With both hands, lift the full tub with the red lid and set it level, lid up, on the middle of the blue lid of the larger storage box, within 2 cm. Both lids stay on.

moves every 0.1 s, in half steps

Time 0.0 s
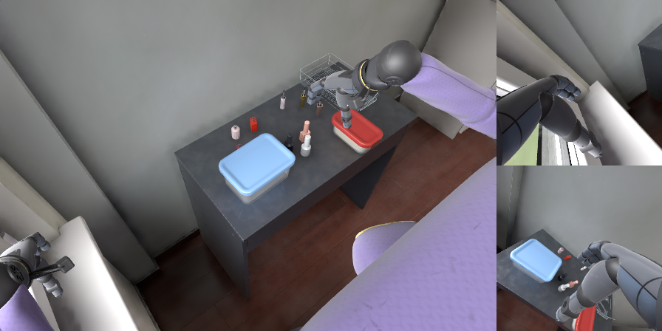C554 R541635389501600500439500579083t517489604i526592607m507592607e624620360 L402655303501600499561499421083t517511604i526408607m507408607e460635232

R502498498 L502498498
R514496513 L520494510502504500500
R526494530 L540492525504512501500
R536492542 L558490536506518501500
R541492547 L569490543506522501500
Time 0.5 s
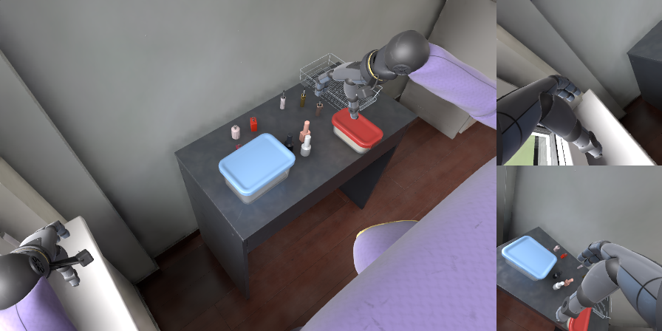C554 R547634397501600500439500579083t517489604i526592607m507592607e628618361 L411654310500600503553502415083t517511604i526408607m507408607e463637233

R543492550 L578490547506524499500
R544492552 L584488548506524499500
R542492552502500502500 L588488551508526500500
R541492547 L586488548508526500500
R540492545 L586488546508526502500
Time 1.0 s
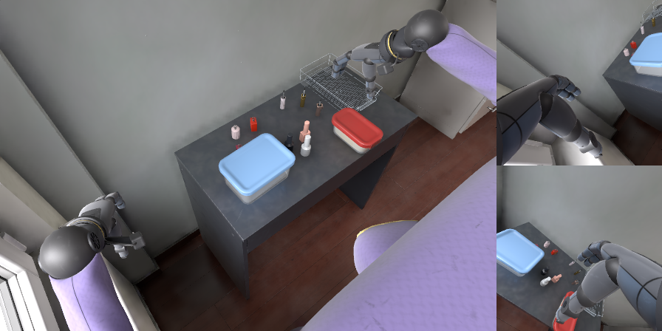C554 R558633411500600501439499579083t517489604i526592607m507592607e636614361 L435651324502600509531508405083t517511604i526408607m507408607e469640238

R538492543 L586488546508526502500
R534492542 L586488546506526499500
R533490539 L588486547506526499500e506496520
R531492537 L589486545508526500500e499494516
R531492537 L587488543508526500500e495490515
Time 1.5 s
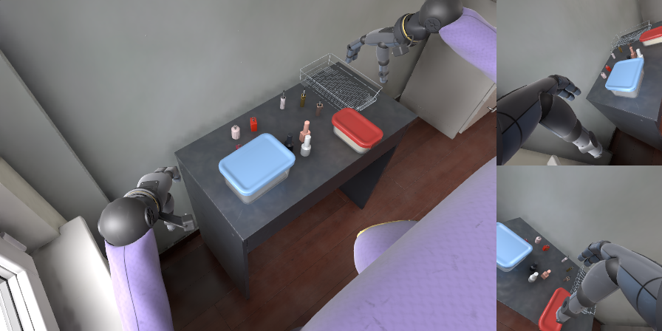C554 R567631422500600501439499579083t517489604i526592607m507592607e640610361 L457648336504599515509514401083t517511604i526408607m507408607e473641243

R532492535502498500500 L587488543508526500500e488484518
R532492535 L587488543508526500500e493484525
R530494535 L589488543508526500500e494482529
R528492532 L589486543508526500500e485474532
R526492530 L585488542508524500500e486470536
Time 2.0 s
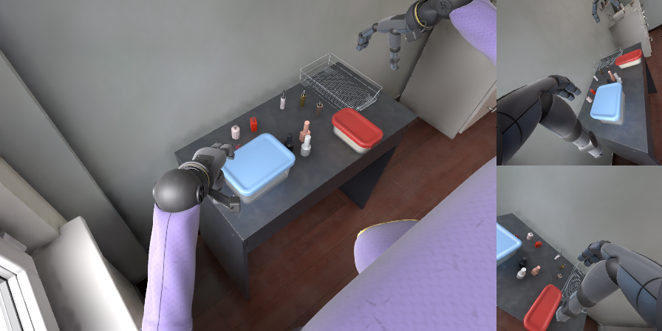C554 R576630433499600501438499579083t517489604i526592607m507592607e640608362 L484645350508597521482522404083t517511604i526408607m507408607e470636250

R526494530 L588490541508526500500e493470542
R526492530 L588488541508526500500e509476547
R525492530 L588486541508526500500
R523492527 L586486540508524500500
R521494525 L582488537508524500500
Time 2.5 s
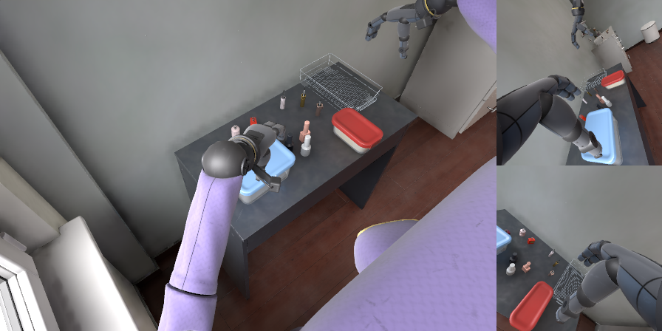C554 R584629442499600501438499579083t517489604i526592607m507592607e639605364 L508643363514596525460528413083t517511604i526408607m507408607e474630263

R520494521 L575490532506522501500
R517494518 L566488528506518501500
R512494511 L545492518504512499500e515480528
L517494506502506498500
R500496498
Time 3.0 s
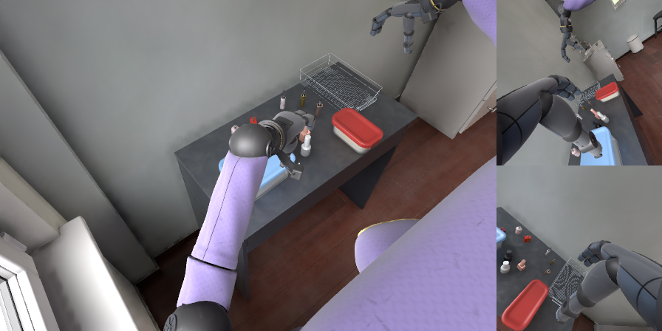C554 R587628446499600501438499579083t517489604i526592607m507592607e637604365 L521641369517595526449531420083t517511604i526408607m507408607e480625271

hold
hold
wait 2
R499492494 L501496494
L499494494
hold
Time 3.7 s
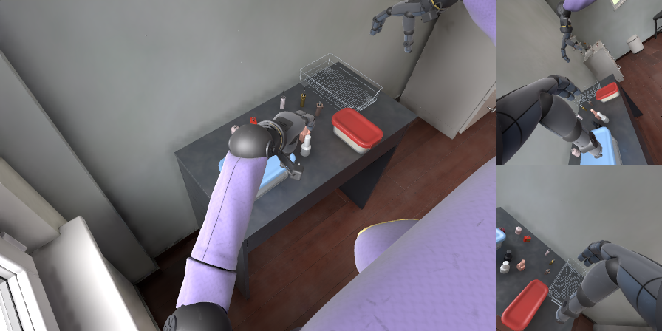C554 R587628446499600501438498579083t517489604i526592607m507592607e637603365 L521641368517595526449531420083t517511604i526408607m507408607e479626271

hold
hold
Lt506497501i500498500m500498500
L501498496t531478501i500490497m500490497
Lt549452489i500480493m500480493
Lt543430472i500472486m500472486
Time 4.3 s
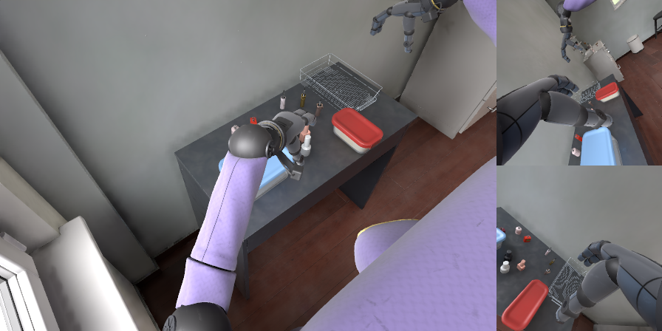C554 R587628446499600501438499579083t517489604i526592607m507592607e637603365 L521641368517595526450531420072t558481601i526393602m507393602e479626271

Lt510424460i500476485m500476485
Lt485444468i500486490m500486490
Li500492492m500492492
Li500495494m500495494
Lt494496498i500497496m500497496
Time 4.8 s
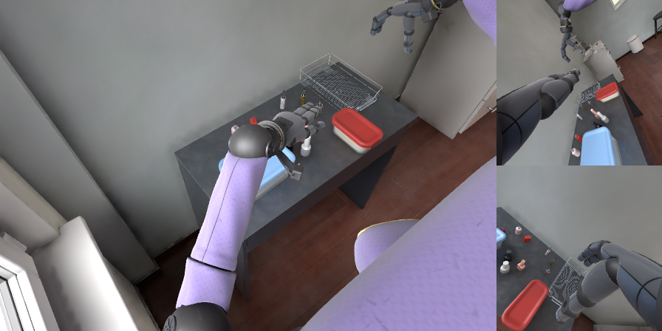C554 R587628446499600501438499579083t517489604i526592607m507592607e637603365 L521641368517595526450531420026t553413564i526372586m507372586e479626271

R501498496 L498498498i500497497m500497497
R501504496e498510502 L498506498i500499499m500499499e501508504
R499516496e495524503 L501516496e501522504
R499526496e493536503 L501526496e499532504
R498534498e493544503 L498534498i500499499m500499499e499538504
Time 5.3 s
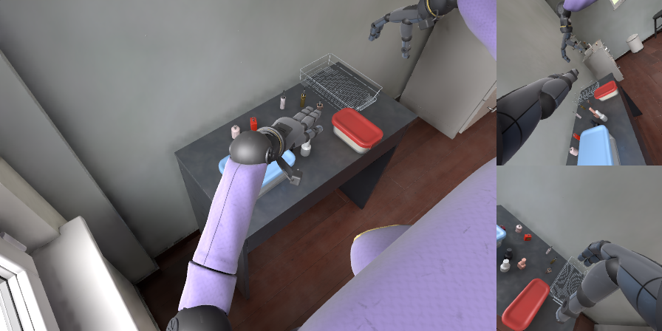C554 R587632446499600501438498579083t517489604i526592607m507592607e637608365 L521645368517595526449531420026t552412563i526370585m507370585e479630271

R498542498e495548503 L498542498i500500499m500500499e499544504
R501550496e498552502 L501552496i500501500m500501500e500550502
R501546496e498550502 L501548496i500501500m500501500e500548502
R501540496e497546504 L499540496e499544504
R501536496e497542504 L498536498i500500501m500500501e497542505
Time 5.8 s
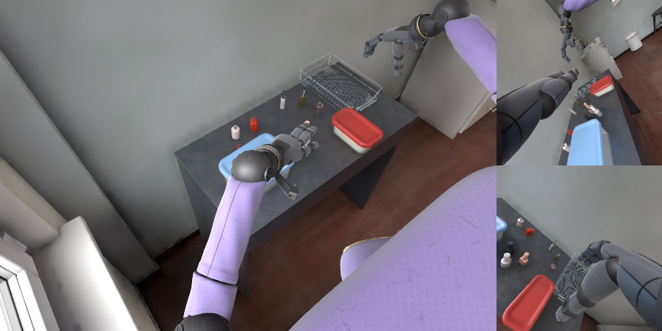C554 R587646446499600501438499579083t517489604i526592607m507592607e637622366 L521658368517595527449531420025t552412563i526371584m507371584e479643271

R501536496e497542504 L498540498e497542505
R498536498e497542505 L501536496i500499500m500499500e497542505
R498536498e497544505 L501538496e497544505
R499534496e497544505 L498536498e496544507
R501538496e499544504 L498538498e497544505
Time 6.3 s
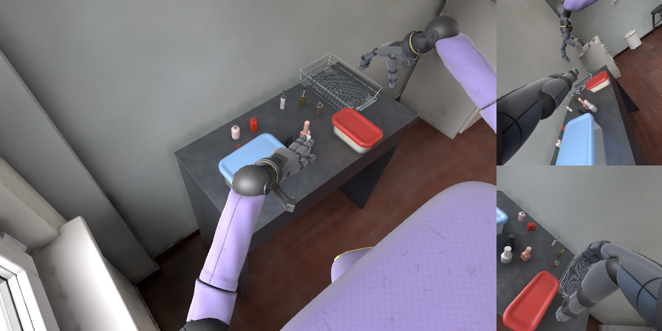C554 R587658446499600501438499579083t517489604i526592607m507592607e638634366 L520671368517595526449531420027t552412563i526370584m507370584e478656272

R501536496e499542504 L498534498500500500500e497542505
R501536496e499542506 L501538496e497544505
R500534498e499540506 L501534496e494544507
R498538498e499544506 L501538496e494546507
R499538496e499544506 L500538498e494546507
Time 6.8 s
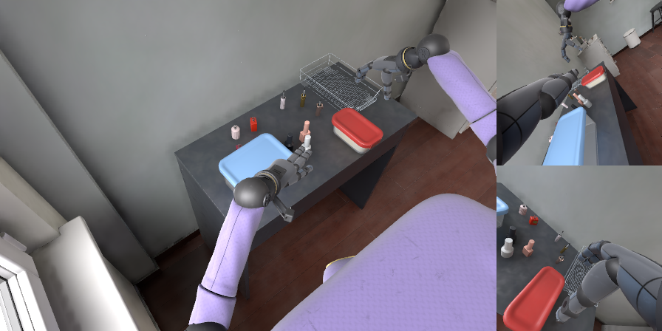C554 R586669446499600501438499579083t517489604i526592607m507592607e639645367 L521682368517595526450531420027t552412563i526370584m507370584e476669273

R501538496e499544504 L498540498e494546507
R501536496e499544506 L499538496e494546507
R501536496e499544506 L501536496e494546507
R501532496e501540506 L500534498e494544509
R501532496e501540506 L500534498e494544509
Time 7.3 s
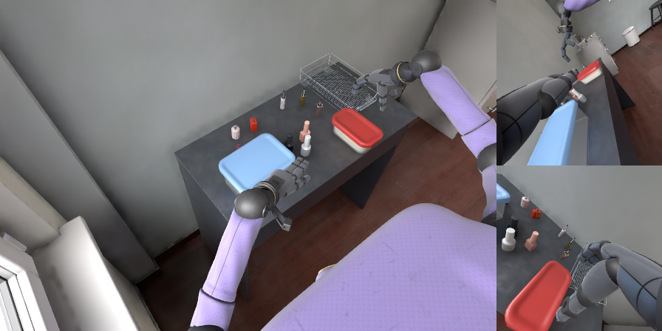C554 R587680446499600501438498579083t517489604i526592607m507592607e640657368 L520693368517595526449531420027t552412563i526370584m507370584e474682274

R501528496e501540506 L501528496e494544509
R501518496e501534506 L501520496e494538511
R501508496e499520504 L501510496e494522507
L501500496
hold
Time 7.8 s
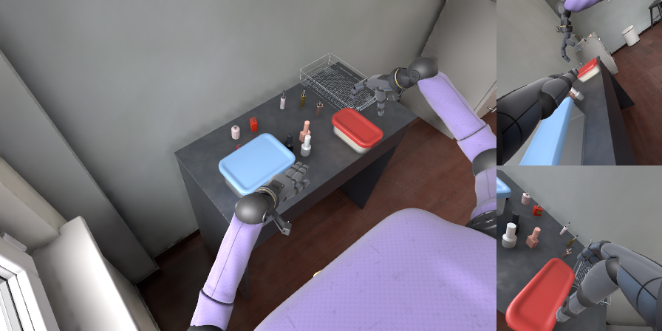C554 R587684446499600502438498579083t517489604i526592607m507592607e641664369 L521697368517595526449531420027t552412563i526370584m507370584e473690276

hold
hold
hold
R498526498500488502500
R496554497500476502500
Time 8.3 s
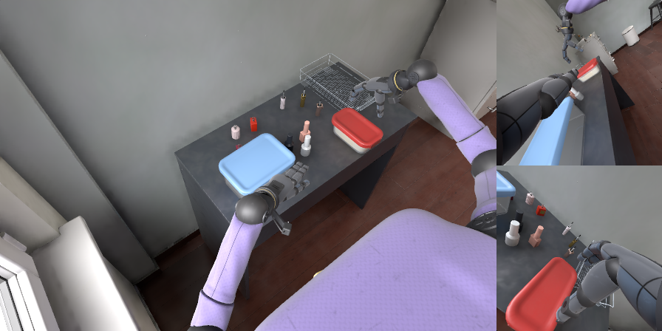C554 R586688446498600501433498574083t517489604i526592607m507592607e641665369 L521697368517595526449531420027t552412563i526370584m507370584e473690276

R496566497500472500500
R496562497502472500500
R497560495500480500500
R499554496500488500500
R499546494
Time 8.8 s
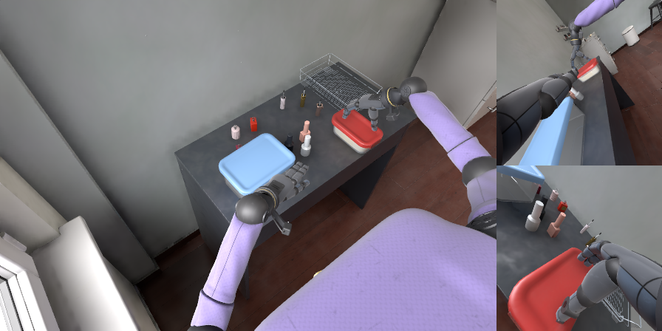C554 R586705446498600501420498561083t517489604i526592607m507592607e638671367 L521697368517595526449531420027t552412563i526370584m507370584e473690276

R502536492498500498500
R500520492498508498500
R496516489496514497500
R493514486496522497500
R489514483496530497500t504500500
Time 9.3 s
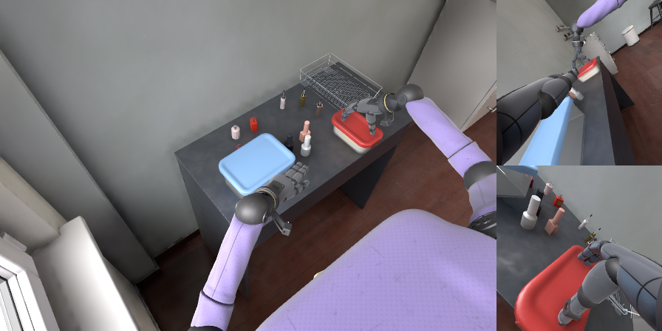C554 R585707445498600502427498568083t513488604i526593606m507593606e639673365 L521697368517595526449531420027t552412563i526370584m507370584e473690276

R487514483496534497500t505501501
R486514481496536499500t506501501i500498501m500498501
R484514480494536499500t507502501
R484514480495534497500
R489514485496522497500t508503501i500497501m500497501
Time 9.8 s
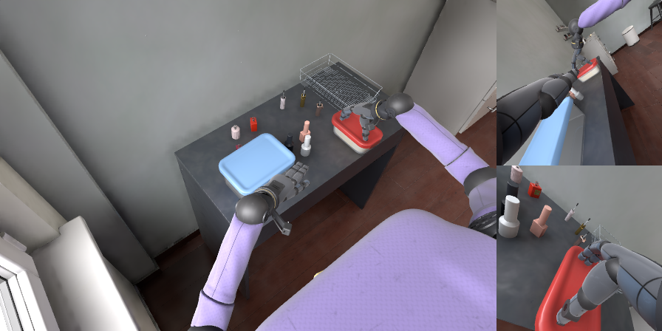C554 R581707442499600503453497588083t516488603i526594606m507594606e639675363 L521697368517595526449531420027t552412563i526370584m507370584e473690276

R494514489t507503501i500496501m500496501
hold
Rt506504502i500495501m500495501
hold
hold
R494514489494510499500i500495501m500495501
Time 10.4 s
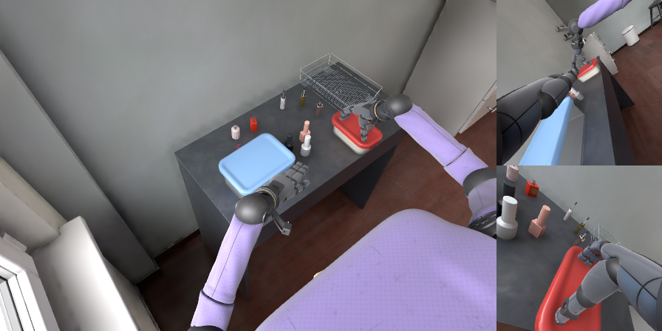C554 R581707442499600503454497589083t517488604i526593606m507593606e639676363 L521697368517595526449531420027t552412563i526370584m507370584e473690276

R488514487494520499500t505505501
R484514487496526499500
R482514486496530499500i500495502m500495502
R482514488496532499500t503505502
R482514490496530499500
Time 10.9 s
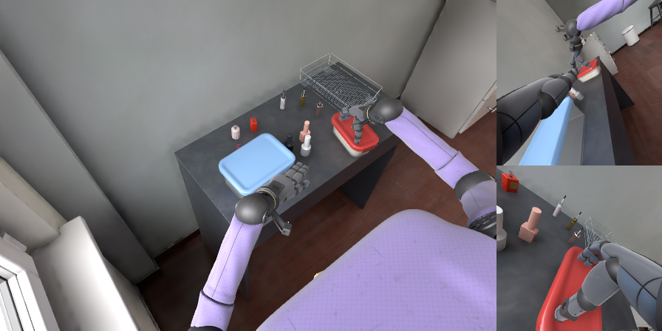C554 R577707440500600503476497597083t519489604i526591607m507591607e635679363 L521697368517595526449531420027t552412563i526370584m507370584e473690276

R488514491494518499500t502504501
R493514493494506499500i500497501
Rm500497501
Rt502504501
Ri500498500m500498500
Rt501504501
L500498500
R497514493t501505500
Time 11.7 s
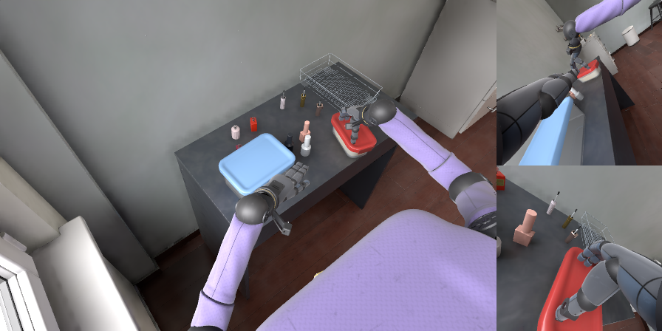C554 R576707440500600503484497599083t518490604i526591607m507591607e632681363 L521697368517595526449531420027t552412563i526370584m507370584e473690276

hold
Rt501504500i500498501m500498501
Rt503504501
hold
Rt501504501
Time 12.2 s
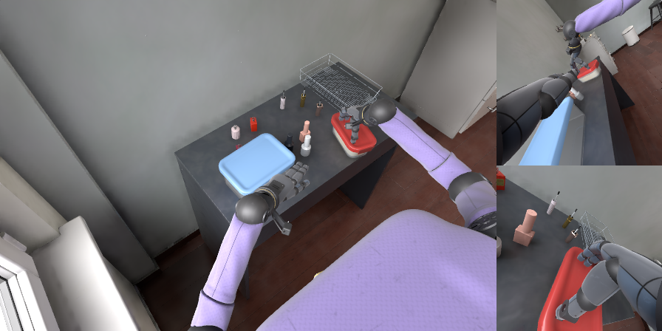C554 R576707440500600502484498599083t518491604i526591607m507592607e632681363 L521697368517595526449531420027t552412563i526370584m507370584e473690276

hold
Rt500504501
Ri500499500
hold
Rm500499500
Rt499504500
hold
hold
Rt499504501m500498501
hold
Ri500498501
Rt499504501
hold
Rt498504501
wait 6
Rt498504500
Ri500499500
hold
hold
hold
Rm500498501
Rt498504501
hold
Ri500498501
Rt497504501
hold
hold
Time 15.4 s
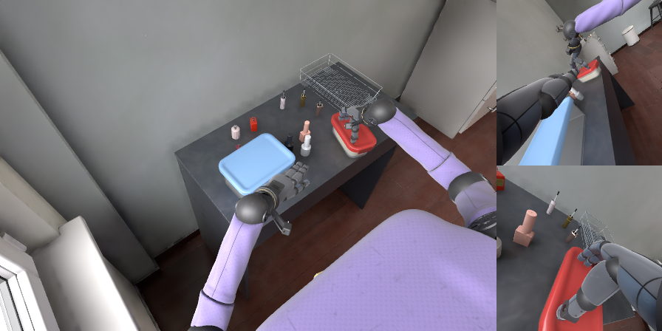C554 R576707440500600502485498599083t517491604i526592607m507592607e632681363 L521697368517595526449531420027t552412563i526370584m507370584e473690276

hold
Ri500499500
hold
hold
hold
hold
hold
hold
Rm500499500
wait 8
Rt498504500
hold
Rm500498501
hold
Ri500498501
hold
hold
hold
hold
Rm500497501
hold
Ri500497501
hold
hold
hold
hold
hold
Rt499504501
hold
hold
Rt499504501
hold
hold
hold
Ri500498500
Rm500497500
hold
hold
hold
hold
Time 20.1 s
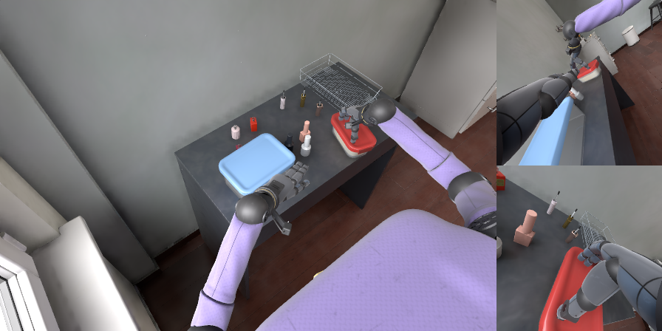C554 R576707440500600502484498599083t517491604i526592606m507592606e632681363 L521697368517595526449531420027t552412563i526370584m507370584e473690276

Ri500498501
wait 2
R495514493498508502500
R489514492497518505500m500497501
R486514491498526508500t502503500
R482514490500532510500t505503501
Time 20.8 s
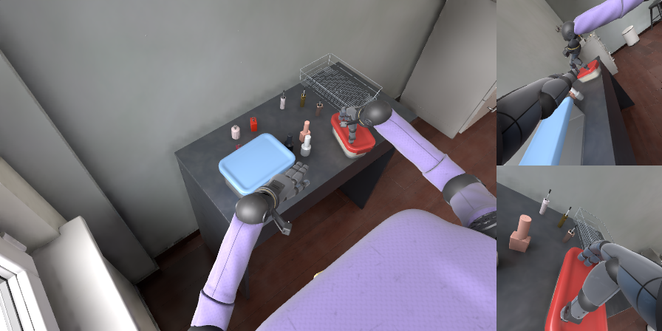C554 R574707439496600502499498600083t512492603i526592606m507592606e629682363 L521697368517595526449531420027t552412563i526370584m507370584e473690276

R478514489500534512500t507503501i500499500
R476514489500536512500t508503501m500497501
R475514485500536510500
R474514478502534511500t508502501
R471514474504534511500t509502501m500497502
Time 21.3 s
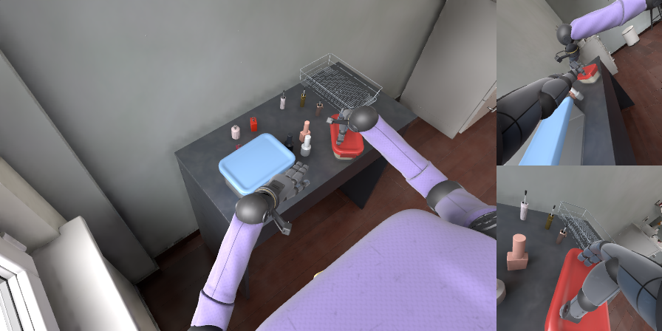C554 R569707437488599506528497596083t514493604i526592606m507592606e621688362 L521697368517595526449531420027t552412563i526370584m507370584e473690276

R468514467504536511500t509501501
R463514460506534509500t508501501
R464514456506532509500i500499500e465524481
R465514452506530509500m500496501
R467514450507528507500
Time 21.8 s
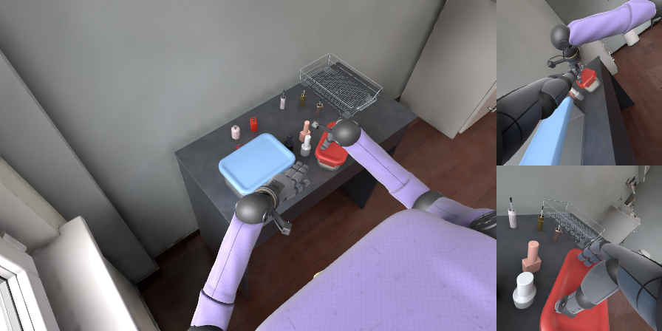C554 R559707427482597518558496581082t523496605i526593606m507593606e611694357 L521697368517595526449531420027t552412563i526370584m507370584e473690276

R468514448507526507500t500499500
R468512448507522507500t498499499
R473512454505516505500t496498500m500495502
R481510465504512503500t495498500m500494502
R488500479502508502500
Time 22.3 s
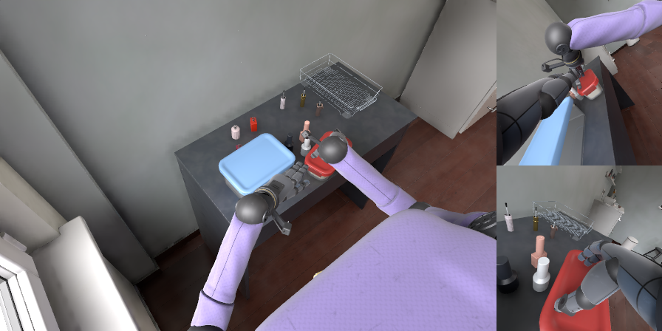C554 R553707418480594527570494571081t523496605i526593606m507593606e604699352 L521697368517595526449531420027t552412563i526370584m507370584e473690276

R494486489502502502500t494498499m500494502
R499464496t493499499
R502448498t496496499m500499500e493484523
R500464498t499495500m500501499
R500486498m500502499
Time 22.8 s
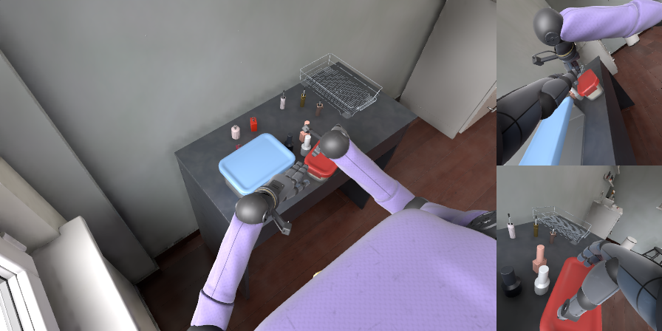C554 R552700417480594528570495571083t516491604i526591607m507591607e603697354 L521697368517595526449531420027t552412563i526370584m507370584e473690276

Rt501498500
Rt500499500 L498498498
R500498498
Rt500499500
R500498498502498500500 L500500498
R506496501507494506500 L504506501
R511494504510488510500 L509512504502502500500
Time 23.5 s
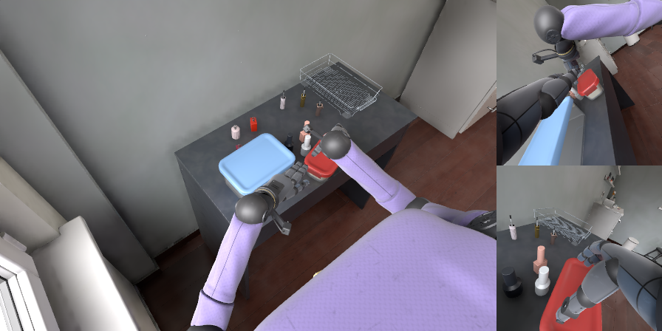C554 R553699418477593529569494572083t517489604i526592606m507592606e604697354 L521698368517595526449531420027t552412563i526370584m507370584e473690276

R516492510505482513500 L511516506
R518490512499480516500 L509518508500502500500
R518490512490478516500 L507516507e503494507
R518492512484478517500 L507514507500502500500e496490507
R518490514480478516500 L507514506e494490509
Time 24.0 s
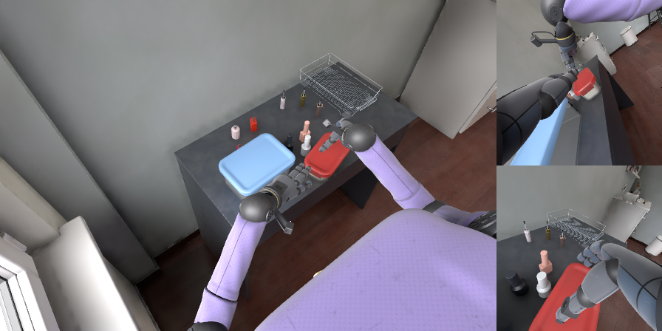C554 R556698421461589521556505583083t517489604i526592606m507592606e614697352 L523702371517595526448531421027t552412563i526370584m507370584e475689277

R518492514477480514500 L507514506500502500500e494492507
R517490516475480513500 L507514506
R517490516473482513500 L507512506500502500500
R517490516473484511500 L507512504e501494506
R515490515472486508500 L505510503502502500500e496490507
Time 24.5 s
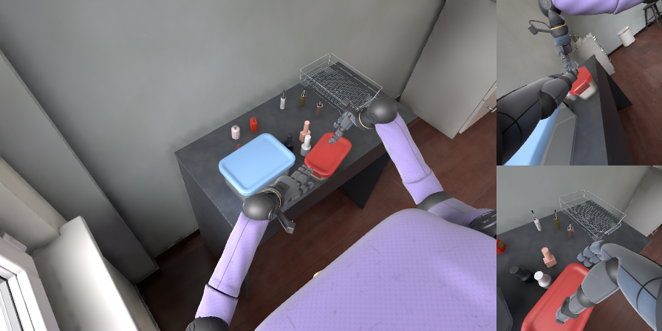C554 R561696425447585492538532587083t517489604i526592606m507592606e616693358 L525707373518595525446531421027t552412563i526370584m507370584e475688279

R515490515470486506500 L503512505e496490507
R518492514468488506500 L505512505500502500500e498490510
R518494514468490506500e500460539 L507510506e498490510
R515494515468492506500e508452540 L507510506e498490510
R515494515466494505500e504448540 L505512505500502498500e498490510
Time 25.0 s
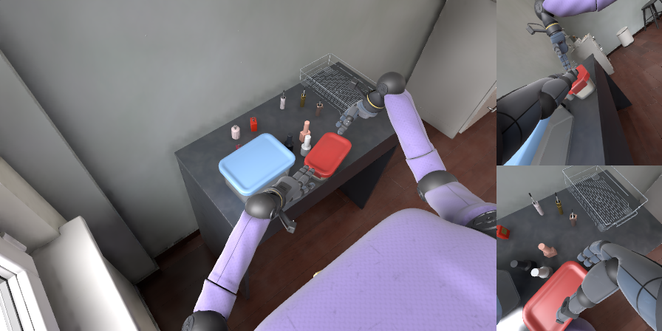C554 R566694429444572459524561575083t517489604i526592606m507592606e616682368 L527711375518595526445531422027t552412563i526370584m507370584e474685281

R516496513466494505500e499448536 L505512503e498490510
R516498513468494506500e495448536 L505510505500502500500e500488510
R516498513468496508500e489446534 L505512505e502488511
R514500511468498506500e481446531 L503512505e500490510
R514502511472498506500e475446530 L503510505502502500500e500490510
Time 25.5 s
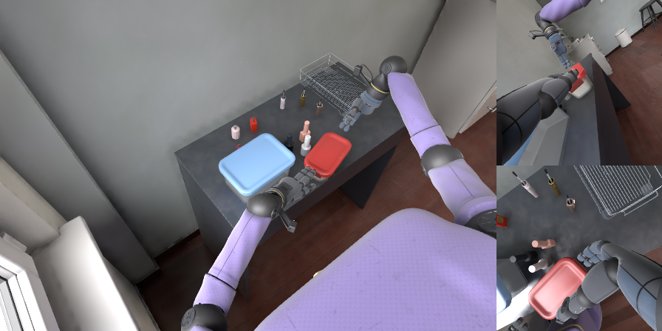C554 R570694433442551436517584552083t517489604i526592606m507592606e614668377 L528715378519595525444531423027t552412563i526370584m507370584e473683283

R512506509474498505500 L504510503e502490511
R509506504479500504500 L504508503500500500500e502490509
R502502498489500502500 L502504500
hold
R501496496500500500500
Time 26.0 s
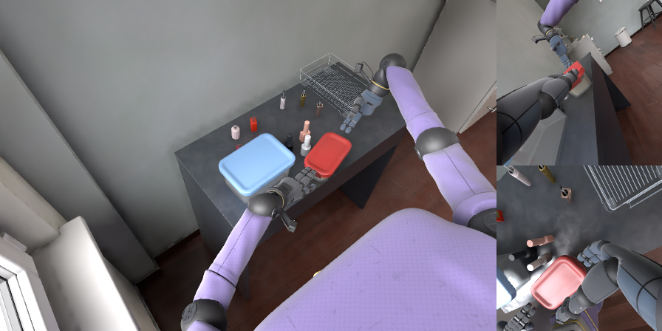C554 R572695435441539429513591539083t517489604i526592606m507592606e608660381 L529718379519595525444531423027t552412563i526370584m507370584e473681285

hold
hold
hold
hold
R500496492 L501496496
hold
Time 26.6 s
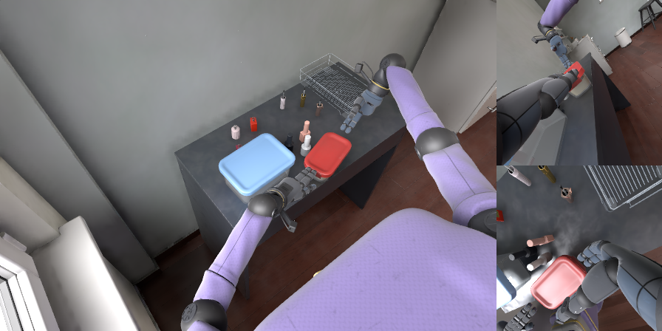C554 R572695434441538429513591539083t517489604i526592606m507592606e608660381 L529718379519595525444531423027t552412563i526370584m507370584e473681285

L501496496
hold
hold
R499522494 L501524494e499494504
R498548491 L503552495e500490508
R495556487 L504560501e509488516
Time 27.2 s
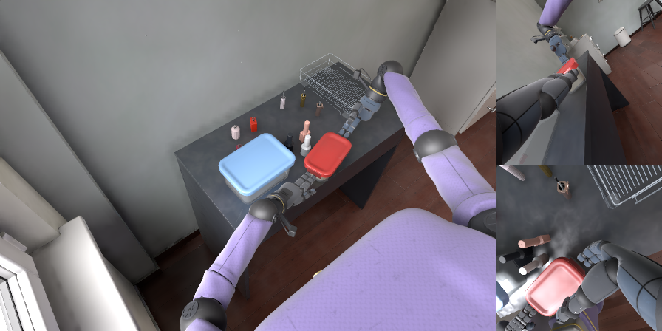C554 R572702434441538429513591539083t517489604i526592606m507592606e608661381 L530726378519595525444531423027t552412563i526370584m507370584e473680285

R490550481 L509552508e520486522
R485534474 L515534515e534488525
R482516470 L520516521
R484504470500500502500 L519502518
R486500477497500504500 L514496511500500502500
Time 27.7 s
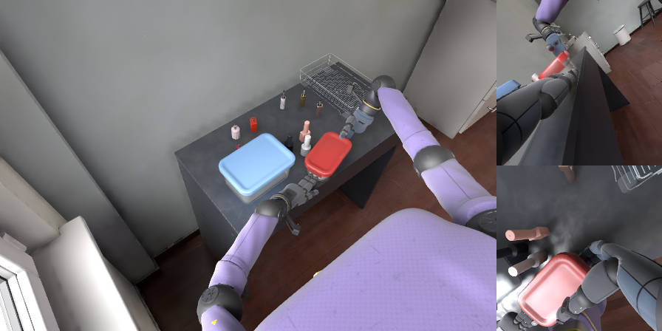C554 R568709429441539429513591539083t517489604i526594606m507594606e610671376 L533733383518595525444531423026t552412563i526370585m507370585e481678291

R486500481495498503500 L513492507i500502502m500502502
R484504480493496503500m500497501 L517490508498502502500
R484504480493496505500i500496502
Ri500494502m500494502 Li500497497m500497497
Ri500493503m500493503
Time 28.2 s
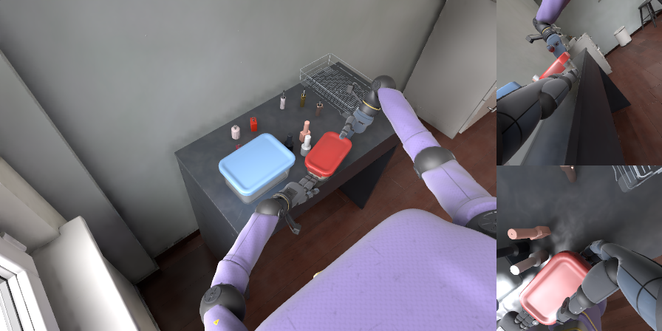C554 R568709428441539429513591539083t517489604i526596605m507596605e610671376 L534732384519595526444532424021t552412563i526375590m507375590e483678291

Li500496495m500496495
Ri500492503m500492503 L514492503i500495494m500495494
R486498481i500492503m500492503 L514486503i500494493m500494493
R486490481i500491503m500491503 L514476503i500494492m500494492
R485478483i500490503m500490503 L514464503498500502500i500493491m500493491
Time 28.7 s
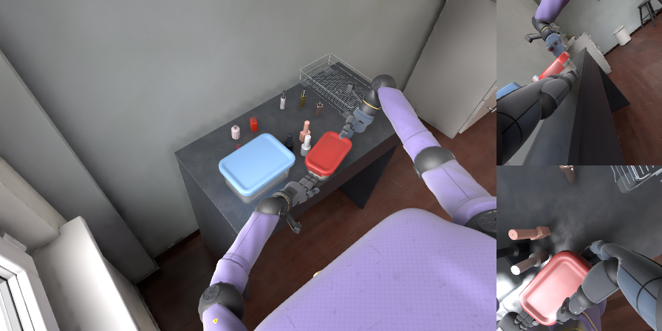C554 R568708428441539429513591539083t517489604i526597605m507597605e611671376 L534731384519595525444531424022t552412563i526375590m507375590e482677292

R485464483i500488503m500488503 L514454501
R486456481i500486503m500486503e501488506 L512448500
R486456481i500485503m500485503e505484507 L512448500i500492490m500492490
R486460481i500484503m500484503e501486506 L512454500498502502500i500492489m500492489
R486468481i500484503m500484503e497490505 L512462502i500492488m500492488
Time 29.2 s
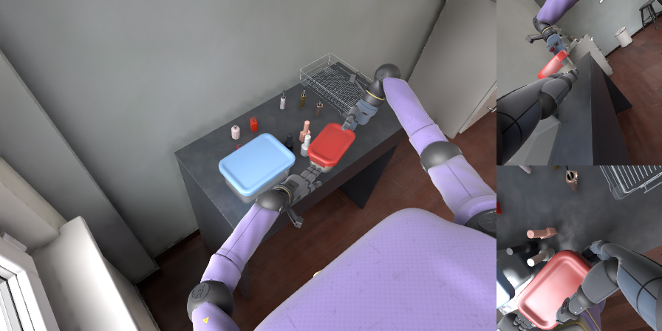C554 R568699429441539430514591539083t517489604i526596605m507596605e614668377 L534721384519595526444532424026t552412563i526370585m507370585e477674292

R484480480i500484503m500484503 L512474502
Ri500483503m500483503 Li500494490m500494490
hold
Ri500482503m500482503 Li500497495m500497495
Li500499496m500499496
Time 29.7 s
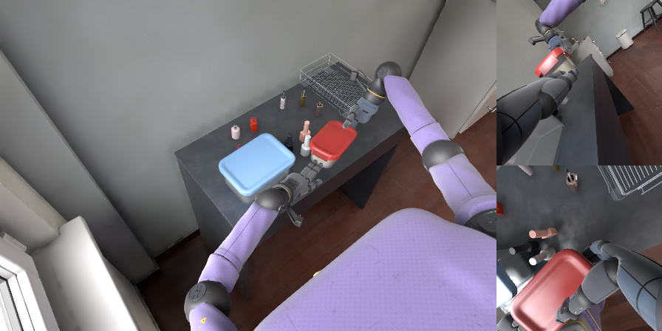C554 R568697429441539430514591539083t517489604i526595606m507595606e615667377 L534719384520594527444534424032t552412563i526364576m507364576e476674292

Ri500482504m500482504 Li500500499m500500499
Ri500481504m500481504 Li500501501m500501501
Li500503504m500503504
Ri500481503m500481503 Li500503504m500503504
Ri500481503 Li500502503m500502503
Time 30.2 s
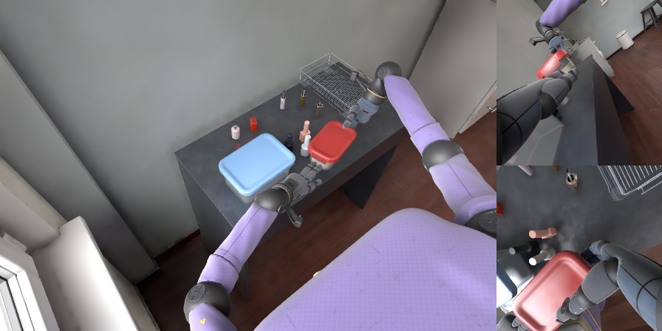C554 R568697429441539430514591539083t517489604i526592607m507592607e614667377 L534720384520594527444534425026t552412563i526370582m507370582e475674291

Li500500501m500500501
Rm500483502 Li500499500m500499500
Ri500484502
Li500495496m500495496
Ri500489501m500489501 Li500492493m500492493
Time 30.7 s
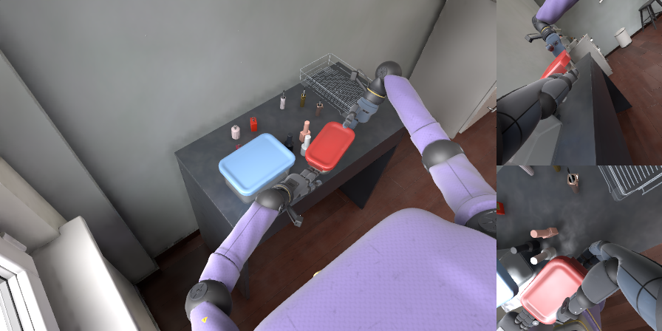C554 R568697429441539429513591539082t517489604i526586608m507586608e614667377 L534721384519595525443531424017t552412563i526380594m507380594e476673292

Ri500491501m500491501
Ri500492501m500492501 Li500489489m500489489
R484496480i500494501m500494501 L514480503i500487485m500487485
R484480480i500494501m500494501 L512466502i500486484m500486484
R484462480495498505500i500494501m500495501e503484507 L507450504i500486483m500486483e495472513
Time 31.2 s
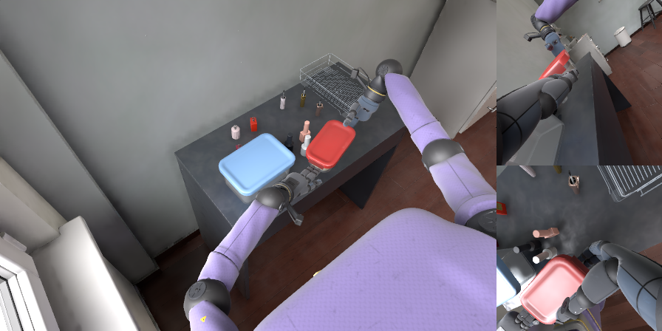C554 R568695429441539429513591539083t517489604i526589607m507589607e614667378 L534719384518595524443530423020t552412563i526376592m507376592e475673292

R482450478i500494502e512476509 L505436505500504500500i500488484m500488484e488452520
R478440477493500505500i500493502m500493502e511474508 L501428504500506500500i500489485m500489485e486448520
R472428476493502507500e508470510 L491420502500506500500i500491487m500491487e483452515
R465418472493502507500e506466509 L484414501498506502500i500492488m500492488e481450512
R457412471494502507500i500487503m500487503e501460513 L474412499495508503500i500495491m500495491e477436512
